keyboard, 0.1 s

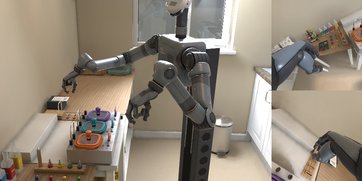R -408 661 1679, 1 100 -1, -100 1 -1, 18, tips 17 29 123, 25 64 125, 6 64 125, -13 40 67. L 17 527 1038, 0 100 1, 94 0 34, 36, tips 17 -20 124, 26 -73 124, 6 -73 124, -13 -40 67. Base. Camera 1767, 0 36 93, 100 -1 0

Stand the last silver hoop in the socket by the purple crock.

R> a15 f7 w17
